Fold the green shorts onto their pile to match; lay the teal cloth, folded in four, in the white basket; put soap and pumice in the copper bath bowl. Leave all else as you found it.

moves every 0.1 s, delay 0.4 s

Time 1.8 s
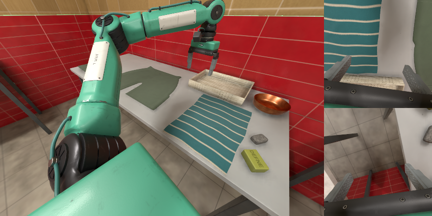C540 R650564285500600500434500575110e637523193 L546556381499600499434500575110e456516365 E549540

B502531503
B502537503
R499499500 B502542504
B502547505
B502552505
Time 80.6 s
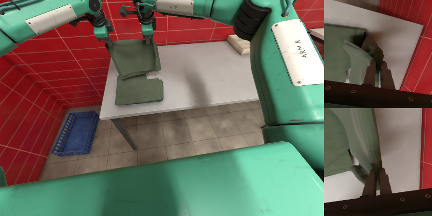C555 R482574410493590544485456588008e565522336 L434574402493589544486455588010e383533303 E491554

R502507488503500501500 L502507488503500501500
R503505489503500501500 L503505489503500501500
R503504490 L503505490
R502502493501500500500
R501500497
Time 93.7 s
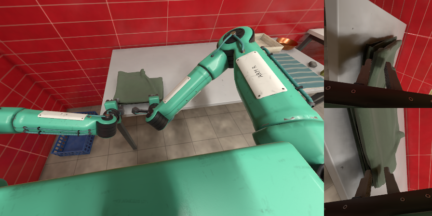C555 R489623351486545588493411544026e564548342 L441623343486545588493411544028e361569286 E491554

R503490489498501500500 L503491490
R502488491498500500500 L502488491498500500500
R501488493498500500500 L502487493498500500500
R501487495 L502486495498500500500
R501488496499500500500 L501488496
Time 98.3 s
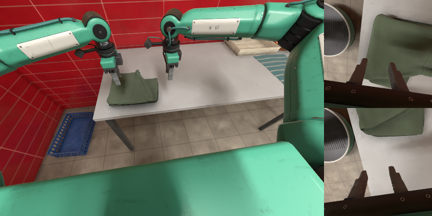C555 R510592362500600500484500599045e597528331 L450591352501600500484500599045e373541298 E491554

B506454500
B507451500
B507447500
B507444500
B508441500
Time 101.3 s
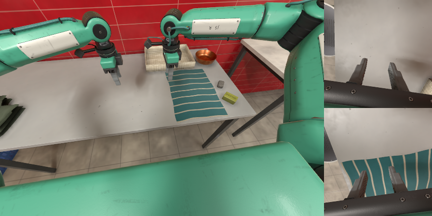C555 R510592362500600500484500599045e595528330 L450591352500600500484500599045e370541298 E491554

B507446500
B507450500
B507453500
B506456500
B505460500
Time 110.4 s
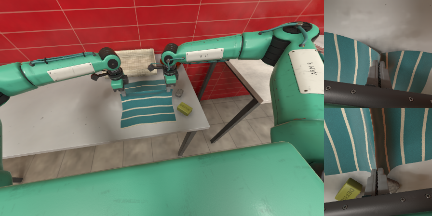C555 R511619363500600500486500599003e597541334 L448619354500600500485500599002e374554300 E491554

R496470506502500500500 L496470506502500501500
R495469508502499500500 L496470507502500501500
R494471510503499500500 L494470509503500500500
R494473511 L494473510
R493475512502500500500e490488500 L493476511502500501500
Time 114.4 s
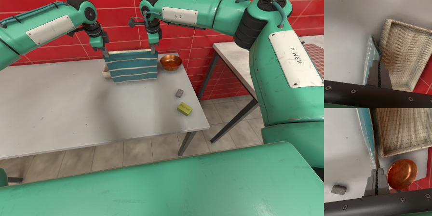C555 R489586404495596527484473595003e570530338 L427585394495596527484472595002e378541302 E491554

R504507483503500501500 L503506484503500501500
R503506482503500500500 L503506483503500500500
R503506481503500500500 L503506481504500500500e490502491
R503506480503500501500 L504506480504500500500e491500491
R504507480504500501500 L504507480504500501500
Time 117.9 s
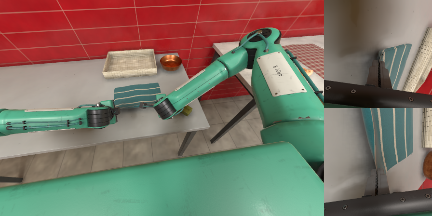C555 R498632348489573567488432572003e582548340 L437631337489573567488432572002e356569278 E491554

hold
R501496496500500500516 L501496496500500500516
R502493493 L502494492e500495501
R502491489 L502492489499500500500
R503490488499501500500 L502491488
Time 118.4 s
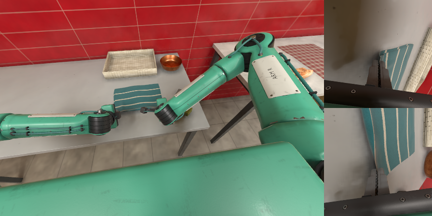C555 R499634345488571569488430570003e581551340 L437634335489571569488430570002e356571277 E491554

R503490488498501500500 L503490487498499500500
R502490488498500500500e500490500 L503489487
R502491489498500499500e498491500 L503490489498500500500
R502492490 L502492492
R501496494499500500500 L501496495
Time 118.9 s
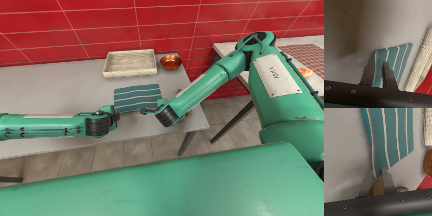C555 R500630341489572568489431571019e580550340 L438631330489572568488431571018e356570277 E491554

R501498498
L500499499
hold
R500498500500499500527 L501498499499500499527
R499493505498497498500 L502493497498497497500
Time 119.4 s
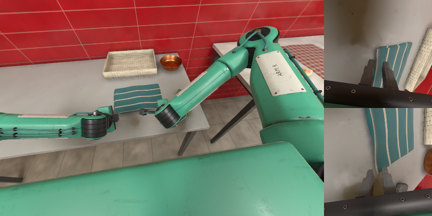C555 R500627337489574566488433573019e580547340 L438627326489574566488433573018e355568277 E491554

R497488510496495495500 L502487496496494495500
R496485513495493494500 L503485495495493494500
R496485513495492494500 L503484495495493494500
R496485514494492494500 L504484495494492494500
R495485515494492494500 L505485496494492493500
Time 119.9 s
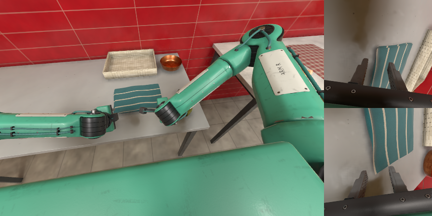C555 R500625338489576564484435574046e581545340 L439626325489576564484435574046e355568277 E491554

R494485516494491493500 L505486497494492493500
R493486517493491493500 L505486497493491493500
R492488518493490492500e497485497 L506488497492490492500
R492491519493490492500e494487498 L506491498492490491500
R491494520493488493500e493492499 L507494499493488492500e504495507
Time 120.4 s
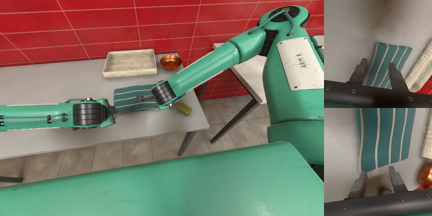C555 R497618346490583554466446577046e585534337 L440618323490583554466446577045e355564278 E491554

R489496522492486494500 L507496500493487494500
R487497524492485494500 L509497502492486494500
R486497526493485494500 L511497505492485494500
R484497526493485494500 L512498506493484494500
R483498526493484494500 L513498507493484494500
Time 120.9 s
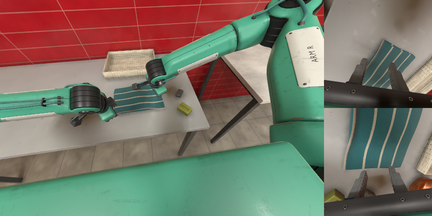C555 R492613357492591541444462574046e583527336 L443613323493591541444463574045e357561280 E491554

R483498524492483494500 L513498508492484493500
R483498521492484494500 L514498509492484493500
R484499518493484494500 L514499508493484494500
R484500515495483495500 L514499507494484495500
R485500512496483497500 L513500507495484496500
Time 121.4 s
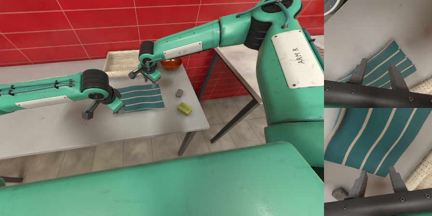C555 R483612371494597525422480559046e575529338 L449612326494597525421480558045e362561288 E491554

R485500510496484498500 L513501508496484497500e514501513
R486501509497484498500 L513502508497484498500
R486502509498485498500 L512502507497485499500
R487504507498486499500 L512503507497486499500
R487503506497486499500 L512503507497487498500
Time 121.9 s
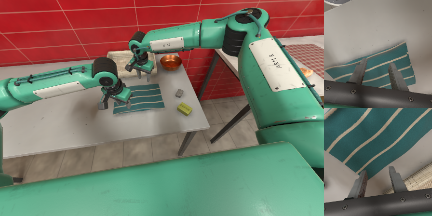C555 R475613380497599511406493534046e562536340 L456612331498599512406494533045e369564294 E491554

R489503504497487499500 L511503506497487498500
R489503503498488499500 L511503506498488498500
R490504502498489499500 L511503506498489499500
R490504501498489499500 L510504506498489499500
R490503501498490499500 L510504505498489499500
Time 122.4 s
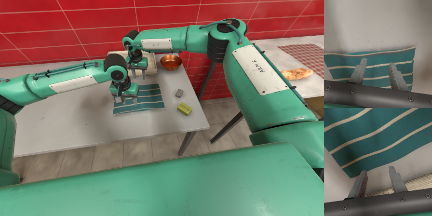C555 R467614384498600505400497507046e552542340 L462614335498600505400498507045e375565300 E491554

R492503500499491499500 L509504505498491499500
R495502499500494499500 L506502503499495499500
hold
hold
hold
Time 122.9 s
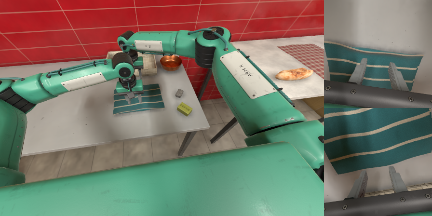C555 R461617385499600500401499487046e543546339 L467617338500600501401500486045e381568304 E491554

L501499499
hold
R502498499 L502499499
hold
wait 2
R500507499 L501506500500499500500
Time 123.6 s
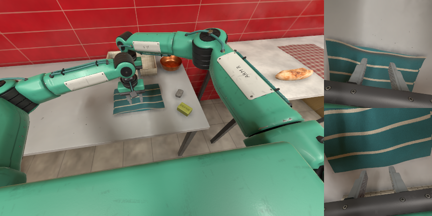C555 R460617385500600500401500483046e540547339 L468617339501600500401501484045e382569305 E491554

R500514500500499500500 L501514501
R499520500499498500500 L501521501500499501500
R499523500 L501523502500498501500
R499525500500498500500 L501524502e503510500
R499524500 L501524502500498500500
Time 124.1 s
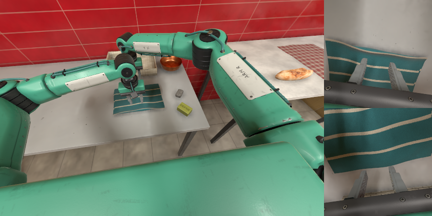C555 R460619386500600500401500483046e540548339 L468619339501600500402501483045e382569305 E491554

R499521500 L502521501
R499516500500499500500 L501517501
R500509500 L501509501
hold
hold
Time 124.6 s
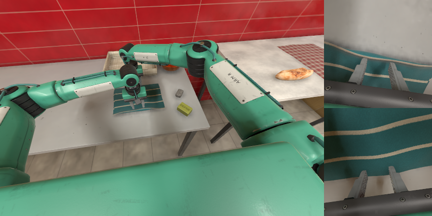C555 R459632386500600499402500480046e537555338 L468632340500600500402500480045e383575304 E491554

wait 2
R501500498 L500500499
R501501498 L501501499
R501502499 L501502499
R501502499 L501502499
R501503499
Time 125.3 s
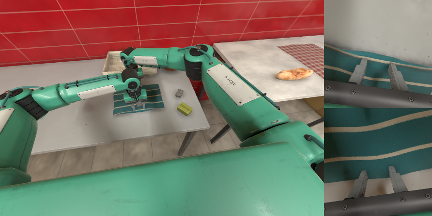C555 R459635386500600499402500480046e536559338 L468635341500600500402500480045e384577304 E491554

L501501499
L501502500
R501503499 L500503500
L500503499
R501502499 L500503499500499500500
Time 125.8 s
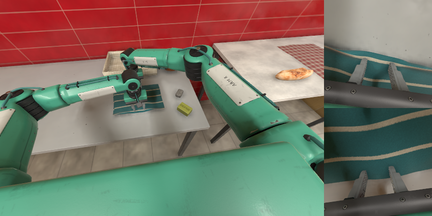C555 R459636386500600499402500480046e536559338 L468636341500600500402500480045e384578304 E491554

hold
L501502499
R501503499
hold
hold
R501502499500500500490 L500502500500500500490
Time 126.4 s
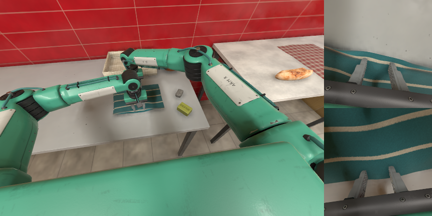C555 R458636387500600499402500480046e535559338 L468637341500600500402500479045e384578304 E491554

R501502499500500500490 L500502500500500500490
R501502499500500500490 L500502499500500500490
R501502499500500501493
hold
hold
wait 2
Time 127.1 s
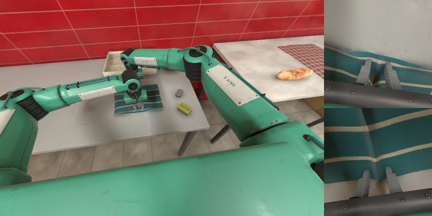C555 R459636387500600499402500480029e535559338 L468637341500600500402500479028e384578304 E491554

R501502499500500500490 L501502499500500500490
R501502499500500500490 L501502499500500500490
R501502499500500500494 L501502499500500500490
hold
hold
hold
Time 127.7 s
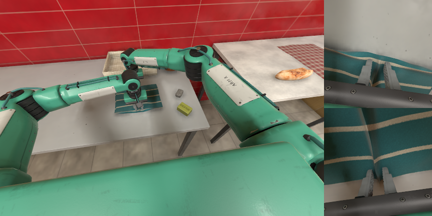C555 R459636387500600499402500480020e536559338 L468637341500600500402500479019e384578304 E491554

R501503499
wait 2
R501502499500500500493 L501502499500500500492
R501502499500500500493 L501502499500500500492
L501502499500500500493
R501503499500499500495
R501502499
L500502500500500500495
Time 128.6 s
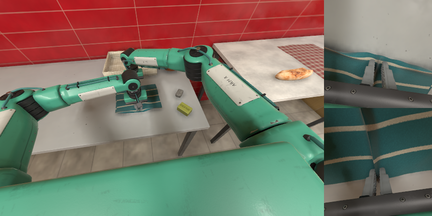C555 R459636387500600499402500480005e536559338 L468637341500600500402500479007e384578304 E491554

hold
hold
hold
R501503499
hold
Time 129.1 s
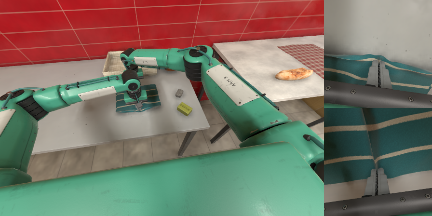C555 R459636387500600499402500479003e535559338 L468637341500600500402500479002e384578304 E491554

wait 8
R501494499 L501493499
R501486499 L501485499
R501480499 L501479499
R501478498501501500500 L501478498
R502477498 L501477499
R501477499 L500477499
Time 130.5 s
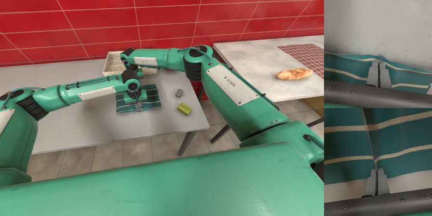C555 R459636386500600499402500479003e536559338 L468636341500600500402500479002e384578304 E491554

R501476500 L501477499499500500500
R501476499 L501476499
R502474499500502500500 L501473500500502500500
R503473499500504500500 L500472499500504500500e501484503
R505470500500506500500 L498471500500506500500e499481502
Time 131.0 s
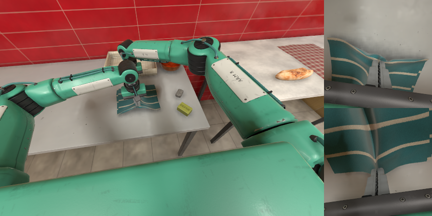C555 R459625386500600500402500480003e538552338 L468625341500600500402500479002e383573305 E491554

R506468502500507500500 L497469500500507500500e499484501
R508468503500507500500 L497468501500507501500e499486501
R510469503500507500500 L496468501500507501500e499483501
R512472503500508500500 L495471502500508500500
R513474503501510501500 L495475503501510500500
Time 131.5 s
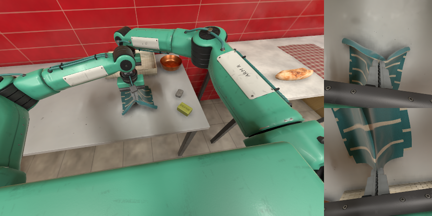C555 R460611387500600500401500485003e539545338 L468611341500600500401500484002e383565306 E491554

R515477504502513501500 L494479505502513501500
R517481505502516501500 L493480507502516502500
R520483507503518501500 L492483510503518502500
R522484507503518501500 L491484512503518502500e496485497
R523486506503518502500 L491487514503518501500e496479496
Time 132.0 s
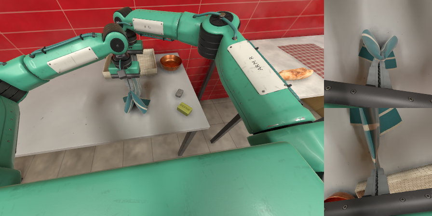C555 R465595389500600501400500500003e544536338 L465595342500600500400500499002e382557306 E491554

R522489505503518502500 L492489515504518501500e496484496
R520492504503518502500 L493491515504518502500
R518493503503518502500e516490498 L493493516503518503500
R518495503503518502500e516492498 L493495518503518503500
R518495502503518503500 L493495519504518503500
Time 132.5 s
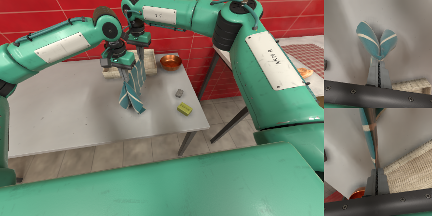C555 R475587392499600506405497531003e554530338 L460587349498600505405497531002e380549304 E491554

R517496502503517503500 L494496519504517503500
R515496501503517503500 L495496519503516503500
R513497500502516503500 L495497519503516503500
R512497500502515503500 L495498519503516503500
R510498500503515503500 L496498518503515503500
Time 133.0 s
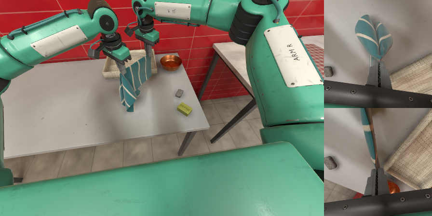C555 R484584395498599512421491561003e565526337 L456584358497599512421490560002e380546304 E491554

R509499501503514503500 L497499518503514503500
R508499500503513503500 L497499518504513504500
R508499499502513504500 L498499517503512504500
R507499498502512504500 L498498516503512504500
R506499499502512503500 L498498516503512503500
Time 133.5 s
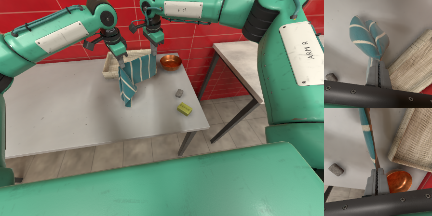C555 R491583396497598518443483580003e572523336 L453583369496598518443484580002e382546305 E491554

R505499498503511503500 L498499515503511503500
R505499498503511503500 L498499515502510503500
R505499498502510503500e503496498 L500499515502510503500
R504499498501510503500 L500499515503510503500
R503499498502510503500 L499499514503510503500
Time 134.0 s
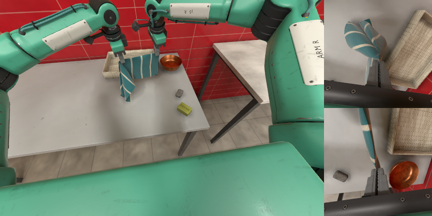C555 R494583396496597523464477590003e577522335 L452583379495597524464476590002e384546307 E491554

R503499498502509502500 L499499513502509503500
R502499498501505502500 L500499508501506502500
R501499499500502501500
hold
hold
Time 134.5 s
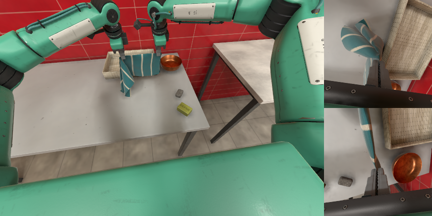C555 R497583395495596528484472594003e580520333 L451583387495596528483471594002e387545309 E491554

hold
hold
R500499498
L499499498
hold
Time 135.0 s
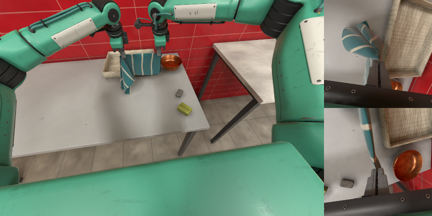C555 R497583395495596529489471595003e581519333 L451583390495595529488470595002e388545309 E491554

hold
L501499499
Le502499501
hold
hold
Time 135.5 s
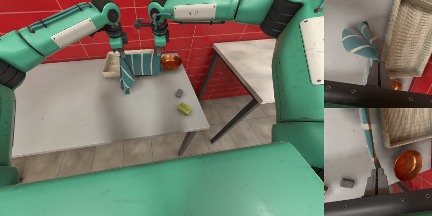C555 R497583395495596529488471595003e581519333 L451583389495595529488470595002e388546309 E491554

hold
hold
hold
R494492495499500500500 L495492494499500499500
R488484491498499499500 L489484489497499499500
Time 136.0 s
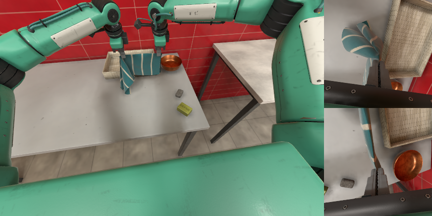C555 R497583395495596529488471595003e581519333 L451583389495595529488470595002e388545309 E491554

R484479488497499499500 L484480486496499499500
R483479487496499499500 L483480486496499499500
R483480487496499499500 L483479485496499499500
R481480486496499499500 L482480484495499499500
R479481484495499499500 L479482482495499499500e488492490
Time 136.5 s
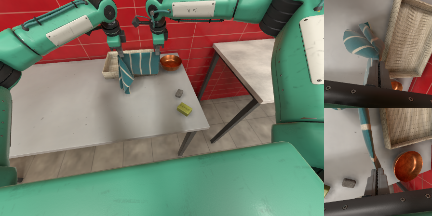C555 R494580394496596527488473595003e578518333 L449580387495596528487472595002e386544308 E491554

R476484482495499499500 L476483480495499499500e486492488
R473489481495499499500 L474488479495499499500e484495486
R472492480495499499500 L472492478495499499500
R471495479496500499500 L470495477495500499500
R469496478496500500500 L470495477496500499500
